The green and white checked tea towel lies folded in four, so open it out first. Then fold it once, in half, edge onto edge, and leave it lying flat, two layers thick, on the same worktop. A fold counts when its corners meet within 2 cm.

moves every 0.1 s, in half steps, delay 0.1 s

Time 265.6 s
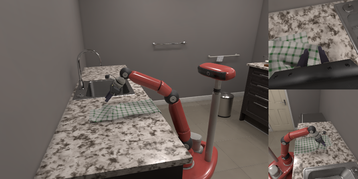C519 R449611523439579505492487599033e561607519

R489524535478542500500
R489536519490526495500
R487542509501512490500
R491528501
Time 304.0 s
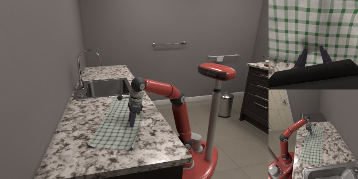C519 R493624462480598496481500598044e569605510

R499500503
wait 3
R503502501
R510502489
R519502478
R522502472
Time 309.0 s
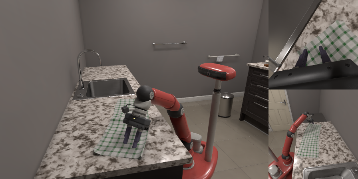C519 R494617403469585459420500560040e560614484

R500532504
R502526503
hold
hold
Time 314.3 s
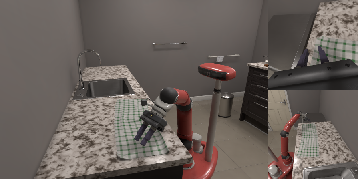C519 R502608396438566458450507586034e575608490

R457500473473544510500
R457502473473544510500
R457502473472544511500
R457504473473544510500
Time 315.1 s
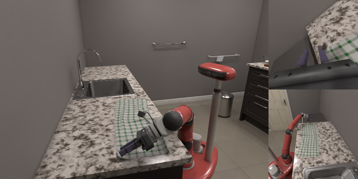C519 R485610384412545484502537593034e571618468

hold
hold
hold
R535494525510492486507
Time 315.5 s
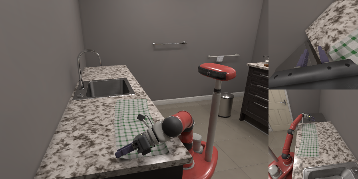C519 R483610383410542489509542590034e569623461

R570488553519484471513
R588478570522480464500
R583488563524480463506
R578498555522482464500
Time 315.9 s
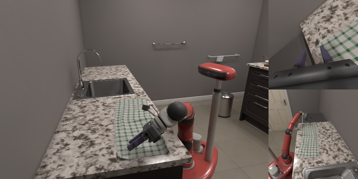C519 R499608394423563486504526596053e573616471

R573504555521484465506
R572510556520486468500
R570518553519486471506
R566522550518486472500
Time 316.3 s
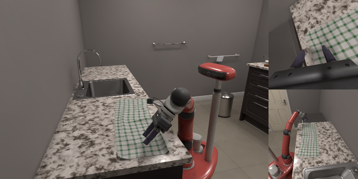C519 R514610405441580489498512599065e575612479

R562524548516486473505
R562522548516486473500
R559520543515488476500
R536512529511492484500
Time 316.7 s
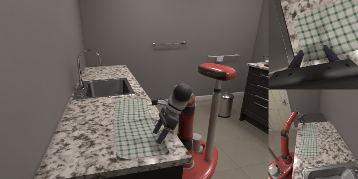C519 R527615415457590494489501599070e578608488

R512504511
hold
R499500503
hold
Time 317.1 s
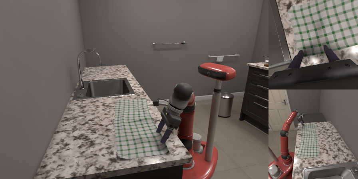C519 R528615416460591495488500599070e578608488

hold
R501508502498496501500
R506520501498492501500
R510522505500490500500
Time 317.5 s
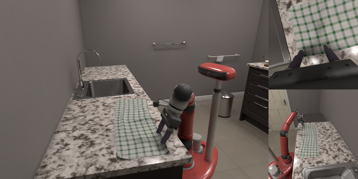C519 R529618416460591494485500599070e579607491

R510520505500488500500
R509518503500488500500
R509516503500490500500
R507510503
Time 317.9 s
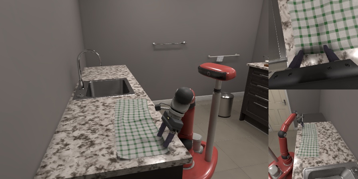C519 R531621416460591491478500598070e581606495

hold
hold
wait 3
R499496503
hold
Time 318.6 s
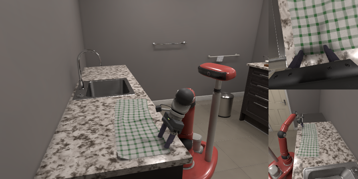C519 R531622416460591491477500597070e581605497

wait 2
R499500503
R499504503
R500508504
R502508503
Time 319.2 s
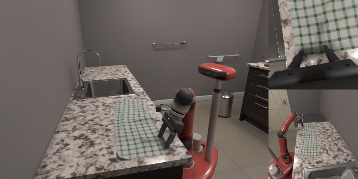C519 R531623416460591491477500597070e581605497

R502508503
R501508502
R499498503
hold
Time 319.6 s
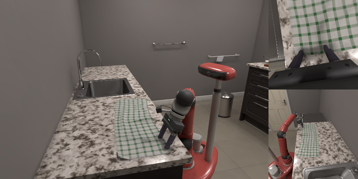C519 R532624417460591490476500597070e582605498

R498500501
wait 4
R498502501
R491502494500502500500
R487502487500506500500
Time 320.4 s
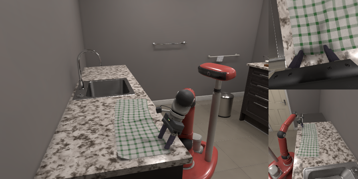C519 R532624416460591491477500597070e582605497

R484502482499508498500
R483502480499508498500
R481502481500508500500
R482502483498508501500
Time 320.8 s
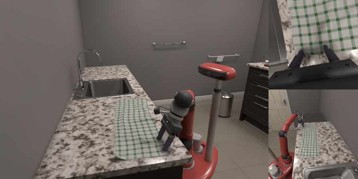C519 R529624413460591492481500598070e579607492

R488502489
R495498496
R501480502496496498500
R506460506492492495500
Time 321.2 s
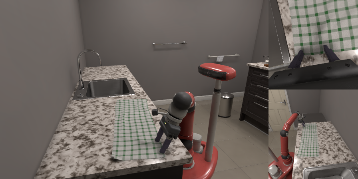C519 R526624410460591494485500599070e578608488

R509452511486486493500
R513456513482482490500
R516458514478478488500
R515460512478478488500
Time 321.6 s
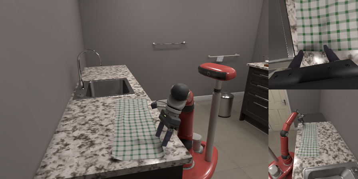C519 R529614412467592480474512596070e578607492

R515462512478478488500
R515464512481480489500
R509476511487488491500
hold
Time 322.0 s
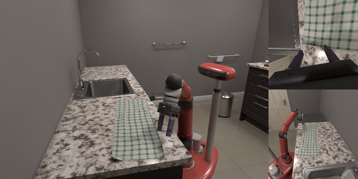C519 R532607414479590462462528588070e578605498

hold
hold
hold
R499498503
R513484509496498500504
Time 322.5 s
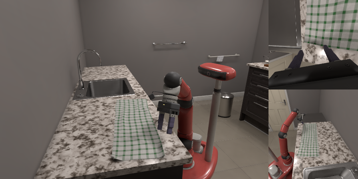C519 R532607414480590462462529588070e578605498

R535458521488498503500
R553436530482498505507
R558430531479498504500
R557432530479498504503
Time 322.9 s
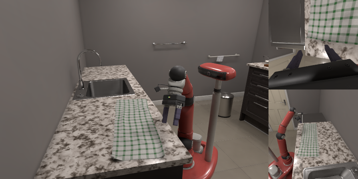C519 R540598418478586453460536584077e581604504

R557432530479500504500
R546446523482500502500
R523472514
hold
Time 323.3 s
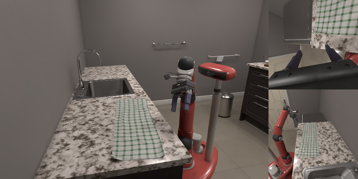C519 R551585423477578442459546579080e586603512

hold
hold
hold
R498500501
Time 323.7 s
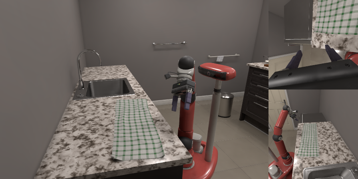C519 R551585423477578442459546579080e586603512

hold
hold
hold
hold
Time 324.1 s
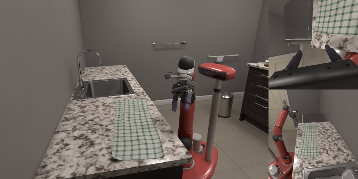C519 R551585423477578442459546579080e586603512

hold
hold
hold
hold
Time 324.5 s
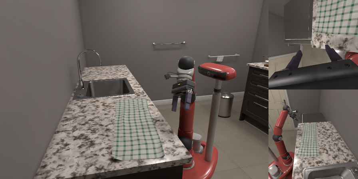C519 R551585423477578442459546579080e586603512

done
